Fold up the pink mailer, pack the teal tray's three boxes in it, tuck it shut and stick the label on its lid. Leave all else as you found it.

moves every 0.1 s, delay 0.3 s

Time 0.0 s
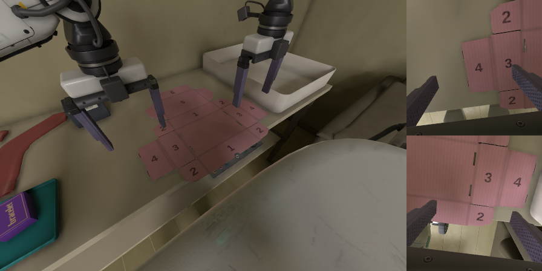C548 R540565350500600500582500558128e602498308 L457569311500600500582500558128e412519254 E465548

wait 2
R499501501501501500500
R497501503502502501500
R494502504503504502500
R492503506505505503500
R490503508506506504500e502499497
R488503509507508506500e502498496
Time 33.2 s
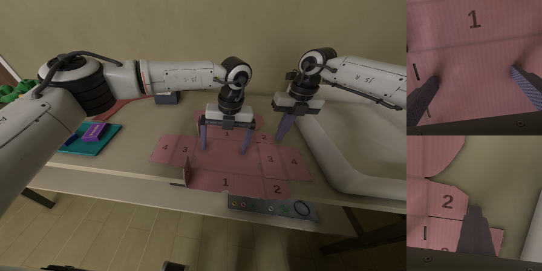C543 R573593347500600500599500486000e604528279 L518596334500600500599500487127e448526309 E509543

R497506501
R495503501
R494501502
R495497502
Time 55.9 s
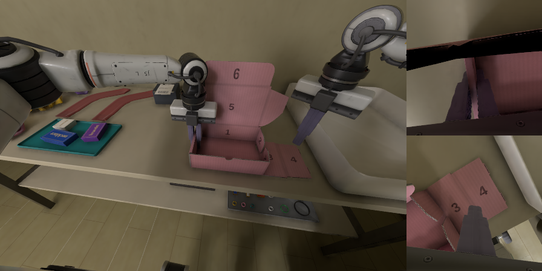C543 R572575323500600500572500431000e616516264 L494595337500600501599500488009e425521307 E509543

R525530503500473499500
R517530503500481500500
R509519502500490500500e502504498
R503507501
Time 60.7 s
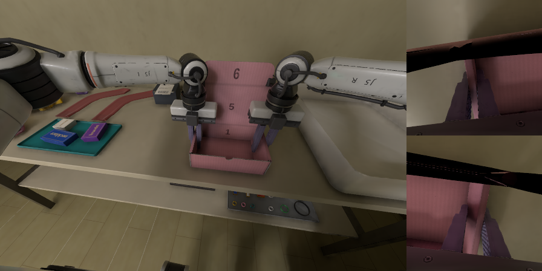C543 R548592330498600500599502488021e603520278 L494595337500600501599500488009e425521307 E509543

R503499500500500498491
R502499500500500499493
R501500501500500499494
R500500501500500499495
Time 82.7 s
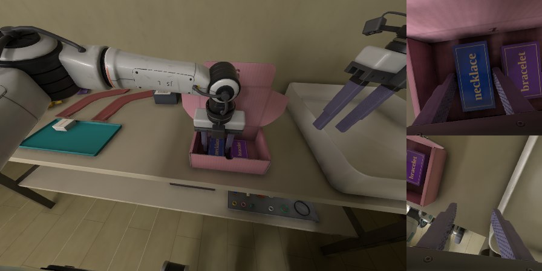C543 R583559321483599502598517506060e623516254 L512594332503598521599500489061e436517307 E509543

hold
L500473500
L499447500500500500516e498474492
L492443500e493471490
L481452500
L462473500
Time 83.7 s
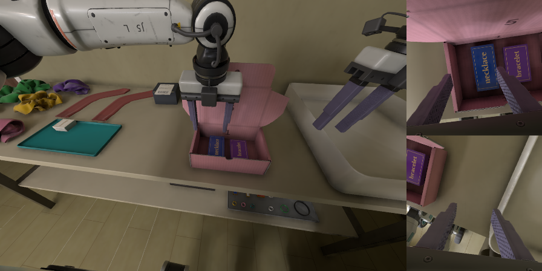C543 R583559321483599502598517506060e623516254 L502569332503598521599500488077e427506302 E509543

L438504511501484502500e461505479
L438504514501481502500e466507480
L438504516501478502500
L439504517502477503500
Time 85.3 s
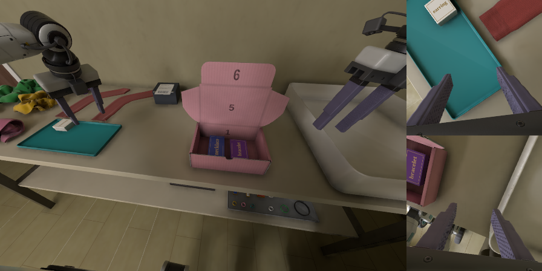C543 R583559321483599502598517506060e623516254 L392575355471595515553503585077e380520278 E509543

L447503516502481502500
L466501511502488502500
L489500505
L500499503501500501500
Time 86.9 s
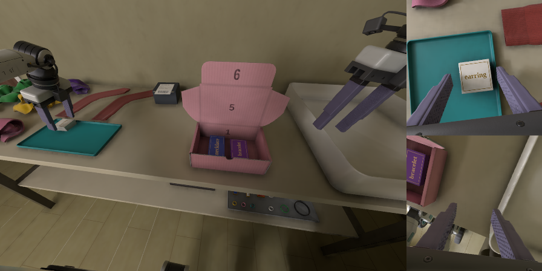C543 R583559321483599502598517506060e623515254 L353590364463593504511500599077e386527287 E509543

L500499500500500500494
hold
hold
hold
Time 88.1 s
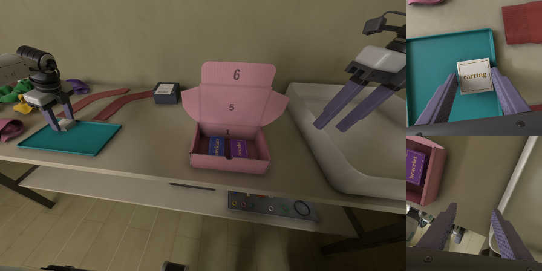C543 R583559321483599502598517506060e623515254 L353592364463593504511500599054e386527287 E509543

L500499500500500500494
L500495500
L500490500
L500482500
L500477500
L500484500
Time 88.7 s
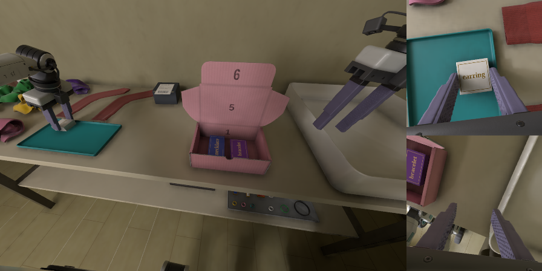C543 R583559321483599502598517506060e623515254 L353591364463593504511500599053e386527286 E509543

L500495500
hold
hold
L519492495500507500500
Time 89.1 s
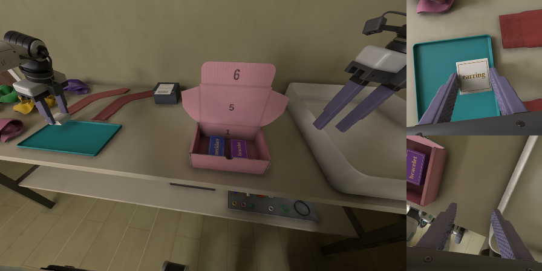C543 R583559321483599502598517506060e623515254 L353583364463593505511499599053e386524287 E509543

L538486490500514500500
L547482486500517500500e482492476
L551482485499519499500e487492481
L555482484499521499500e491493486
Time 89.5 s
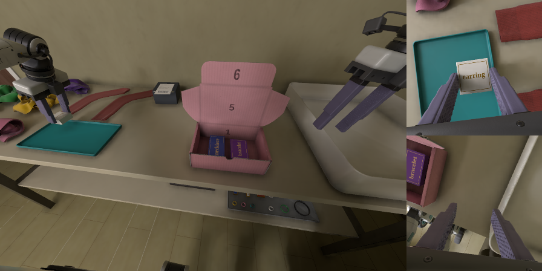C543 R583559321483599502598517506060e623515254 L359581363463593508518499598053e385524284 E509543

L557483483499521499500
L558487483499521500500
L559492483499522500500
L559496483499523499500
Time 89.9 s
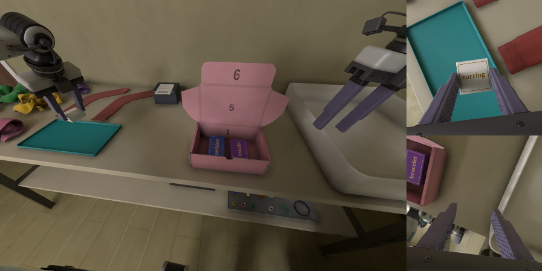C543 R583559321483599502598517506060e623515254 L382573356466592519547499588053e378520275 E509543

L560498483499523499500
L561500483499522499500e506492506
L561500483499522499500
L561499483499523499500
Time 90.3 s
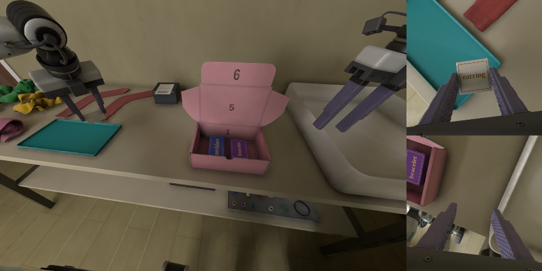C543 R583559321483599502598517506060e623515254 L411569348475592529576500565053e378519274 E509543

L561500483499523499500
L561500483499523500500e518488516
L561499483500523500500e521487517
L561499483500522499500e524488518
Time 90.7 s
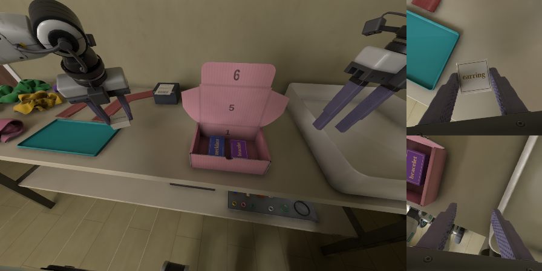C543 R583559321483599502598517506060e623516254 L435569342485592535592500539053e381516277 E509543

L561500485499520499500e528488520
L561500488499517499500
L561499491500513499500
L561499495500508499500
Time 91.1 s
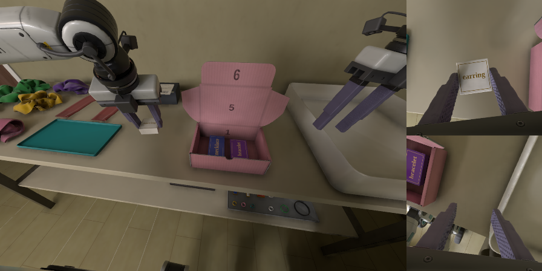C543 R583559321483599502598517506060e623515254 L465569334498593538600501502053e394509288 E509543

L561500498
L561500500e557490516
L560499500e558491511
L556505500e554498508
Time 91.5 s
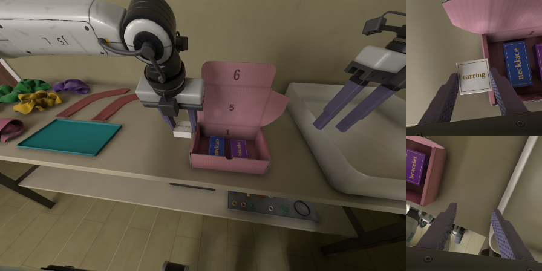C543 R583559321483599502598517506060e623515254 L489569331504593537599500489053e409506296 E509543

L550517501
L535528502
L515535501
L502533501
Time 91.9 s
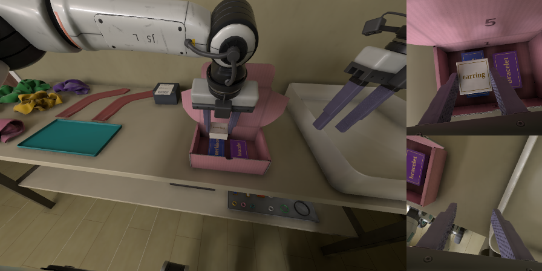C543 R583559321483599502598517506060e623515254 L515571331503593537599501489053e435503302 E509543

L499523501
L499512500
L499505500
L499503501500500500510
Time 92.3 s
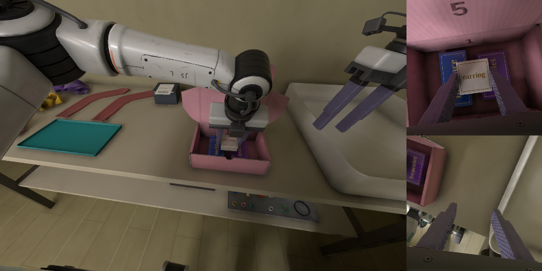C543 R583559321483599502598517506060e623516254 L522585331504593537599500489053e445509305 E509543

L500501501500500500508
L500501500
hold
hold
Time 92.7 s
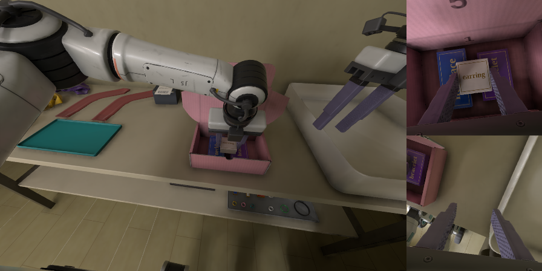C543 R583559321483599502598517506060e623516254 L522587331504593537599500489053e445511306 E509543

hold
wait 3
R483491508501497500540 L500478500
R465482516501494499540e478484523 L499456501500500500540
R458478519501493498540e470480528 L495449503498502500540
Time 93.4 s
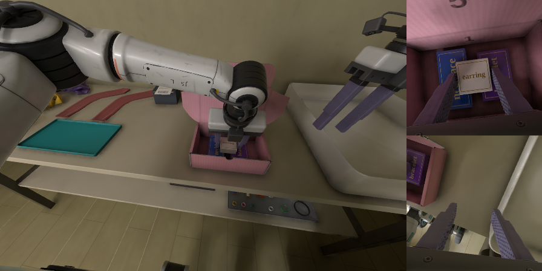C543 R583559321483599502598517506060e623516254 L522587331504593537599500489061e445511306 E509543

R459479519501494499540e468483528 L490453505496505500540
R460480519501494499530e467485525 L483458509492509500540
R459480519501493499500 L475462513489513500529
R460480521501493499500 L471465516487515499500
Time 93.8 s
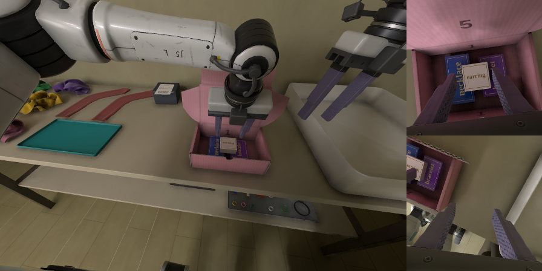C543 R571553327484599502598515513075e615510263 L521572332505593536599500488061e443505303 E509543

R464482523501494499500 L471466516487515499500
R478490528 L472466517487515500500
R492497531501499500500 L475468519488514500500
R499501521501499500500 L485480527492510500500
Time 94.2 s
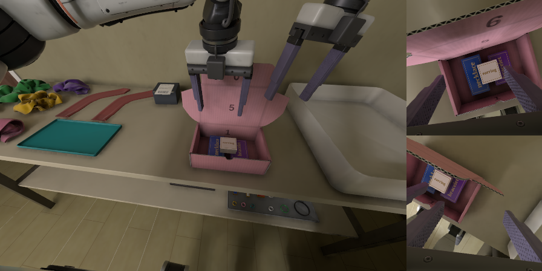C543 R553544335486599501596514523105e598504274 L511554337511597520595495471105e433503302 E509543

L495493531496505500500
R502500501 L500500520
L500501508
hold
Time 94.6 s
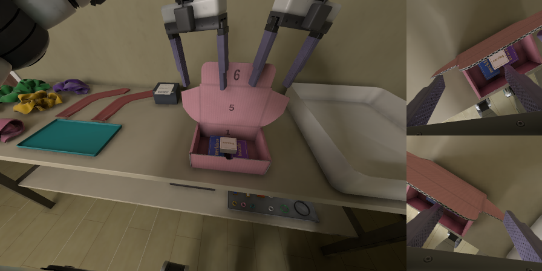C543 R546541346486599501595513527105e582503281 L500541346515599500588487454104e437503302 E509543

hold
R500515501 L501516501
R499530501 L500530501
R500532500500501500500 L500531501500499500500
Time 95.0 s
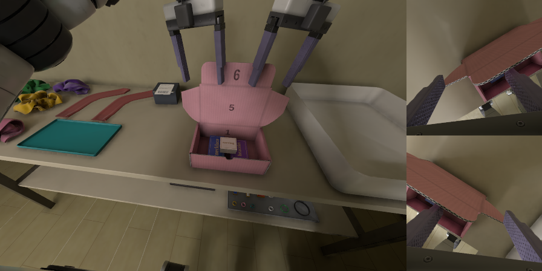C543 R547541346486599501595513527105e582503281 L500541352514599498587487453104e443504302 E509543

R501523499500504500460 L499523499500497500460
R503513496498512501460 L496513496498488500460
R505505493497521501460 L493505495497479500460
R504502489496527501500e512495492 L494502491496473501500e487495497
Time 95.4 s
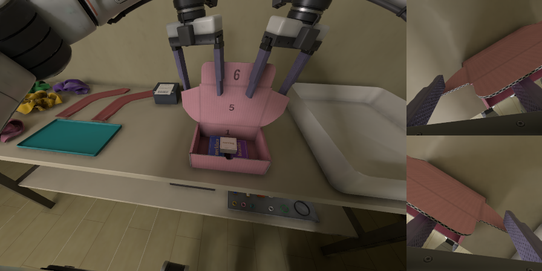C543 R547552346487599502596512526105e589508281 L500552352514599499588487454104e437509305 E509543

R499501487496529501500 L498502488496471501477
R489501491496525500475 L508501489496475500500
R481500496497517500500 L517501492497482500500
R477500501498508501500 L523501495
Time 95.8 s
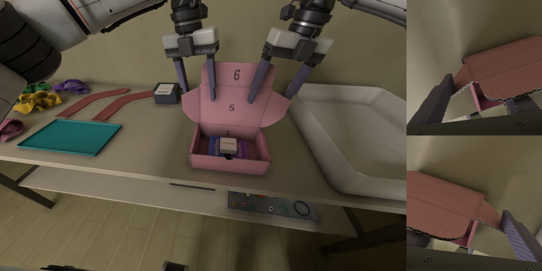C543 R548555344486599502599514498085e593508279 L498555349514599499597486480066e433509304 E509543

R478500503500502501500 L523500498
R487500502 L513500499
R498500500500498501500 L502500499500502499500
R511499497501493501500 L489500500501506498500
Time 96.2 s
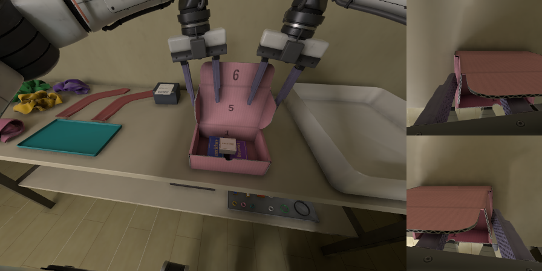C543 R542555341486599501595513471061e591506279 L503555346513599499599487507060e436508304 E509543

R523499497502488500500 L478500502501512498500
R524499501502483500500 L477499507502517499500
R519496504502481500500 L483496508503519500500
R510479500502487500500 L489480503501512500500
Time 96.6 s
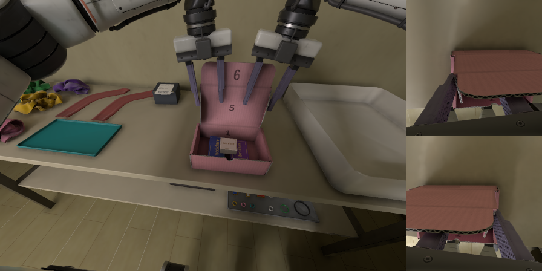C543 R543555341487599502597514478060e593507279 L502555346514599499599486501060e433508304 E509543

R499459494503496499500 L491463496500504499460
R487452494506503496500e484471492 L480467494499498494460
R477455498510506492500 L466484498498495490460e458501492
R470458502513507491500 L459501502497494488460
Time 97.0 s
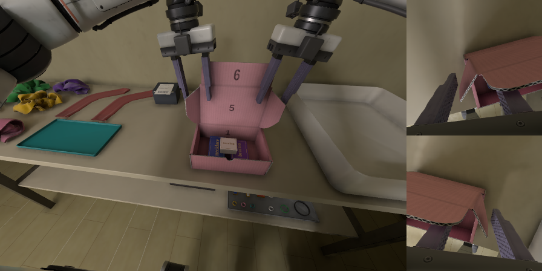C543 R549551342486599501599514499060e594506278 L496551348514599498597486480060e431508303 E509543

R471462505513507491500 L465514501496494488465
R478475517509505494500 L484529500497496492500
R485489528505502497500 L501539500
R494498521502501499500 L506527500
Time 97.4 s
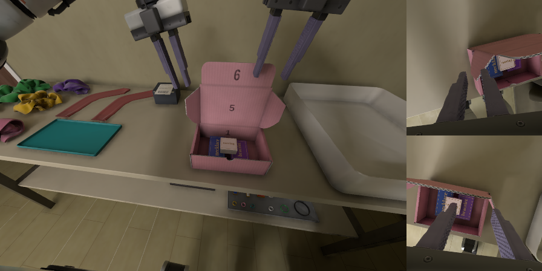C543 R541531340496599517600505494060e585493274 L483543347527596497595473485017e416508300 E509543

R499500507 L503509500
hold
hold
R500509500
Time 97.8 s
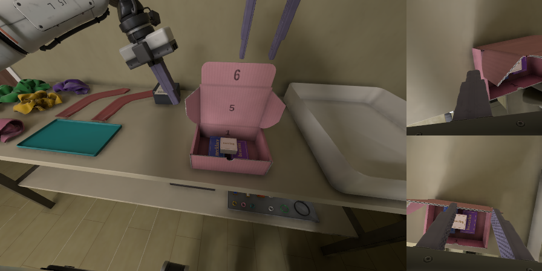C543 R533524348503597525599500489060e571490276 L480556346534594496593466489000e407516299 E509543

R500517496500499500500
R499515485
R498510475
R497515472
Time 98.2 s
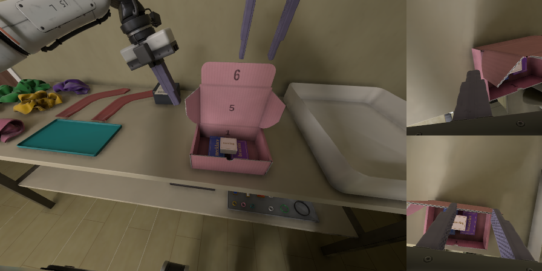C543 R533526348503597526599500489060e574491276 L480556347534594496593466489000e407517299 E509543

R498521475
R498528477 L500501501
R498535479
R499536483e516508497
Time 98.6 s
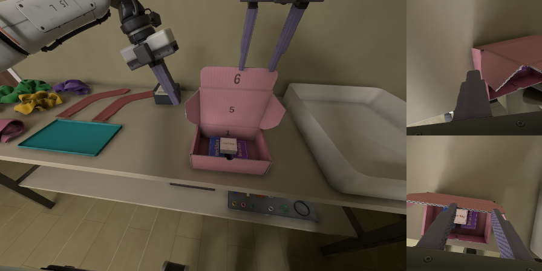C543 R533528340503596528599500489060e582490274 L480556347534594496593466489000e407517300 E509543

R499532486
R499531491
R500530497
R500520500
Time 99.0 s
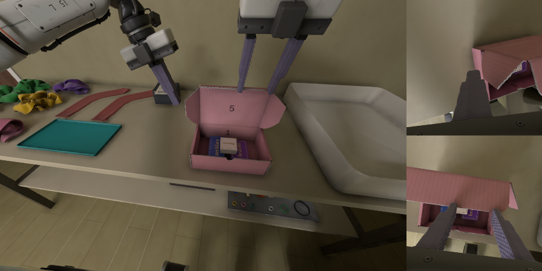C543 R531541329503596527599500489060e591493271 L480555346534594496593466489000e407516299 E509543

R501505501
R501484502
R501465503500500500540
R502456507499500501540
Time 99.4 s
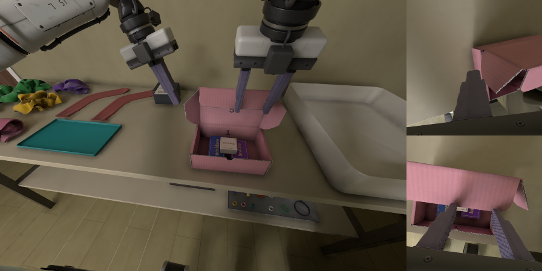C543 R531550328503596526599500489060e593496272 L480555346534594496593466489000e407516299 E509543

R506456513497502502540
R517472522493509508540
R527490527488516514540
R534503529486519516540
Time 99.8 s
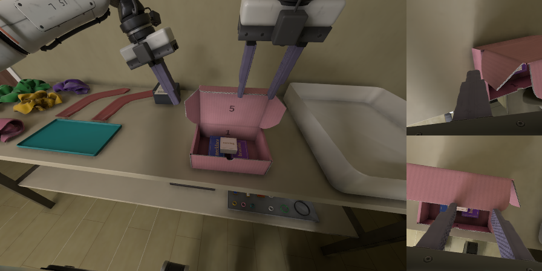C543 R532537329502597525599501490060e590492271 L480555346534594496593466489000e407516299 E509543

R532509527486518515540
R524524519490512510540
R516540510496507505533e520519503
R511546504
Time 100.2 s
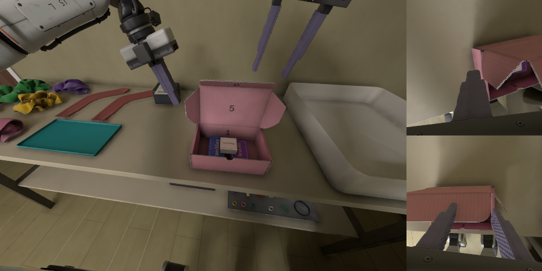C543 R542530340488599510594515468060e586495275 L480555346534594496593466489000e407516299 E509543

R507542500500501500500
R503527499
R501509500
R500500500
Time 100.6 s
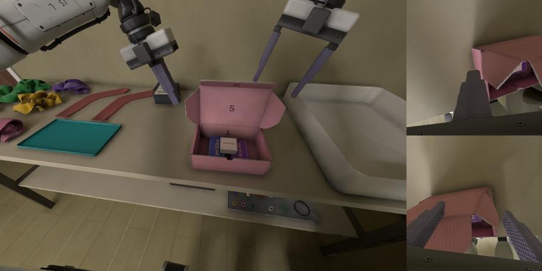C543 R550548346478598502587520455103e593506278 L480555346534594496593466489000e407517299 E509543

hold
hold
hold
R490500497 L516500496500499500500
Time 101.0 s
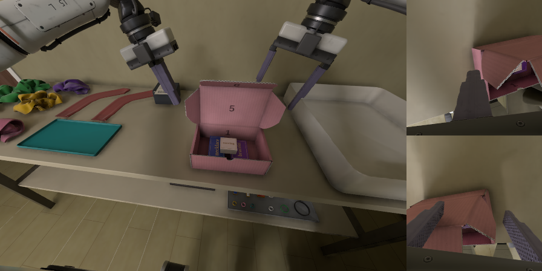C543 R551552345479598502587520455103e595507278 L480556346534594496593466489000e407517299 E509543

R480501493 L530501492
R477502492 L528502490e511495503
R478503493 L519503489
R479505491 L514504487
R482508489 L512506487
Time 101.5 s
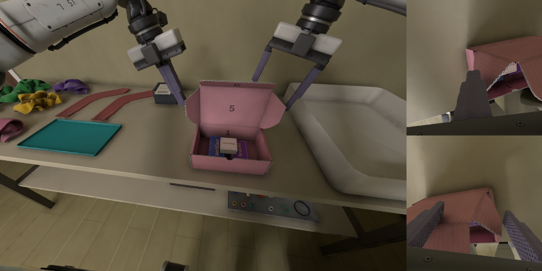C543 R545553343479598502587520455103e594507278 L488556344534594496594466490000e411515301 E509543

R488512486 L507510484
R494516484 L502514482
R498519483 L499517482
R499522484e515505492 L498519483
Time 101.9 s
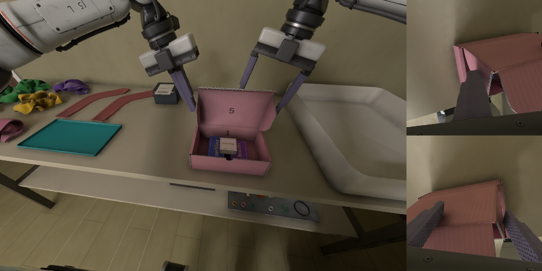C543 R538555340479598502587520455103e594507278 L494558339534594497594466490000e412515301 E509543

R499524486 L498521486
R499523489 L499521489
R499521492 L500520491
R500518494499499500524 L498515493501500500500
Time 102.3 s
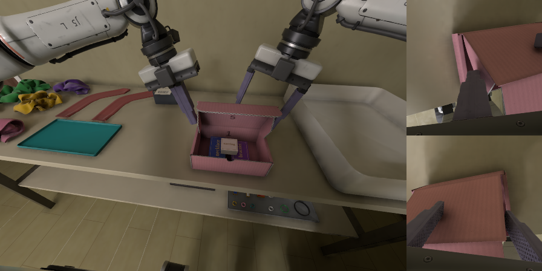C543 R536563333479598503587520455104e600509275 L494564331534594497594466490000e406518299 E509543

R505513495 L486499488505499502500
R510509495 L476480480509498504500e479483482
R509504496 L482470470514497507500
R504502499 L494470464518497509500
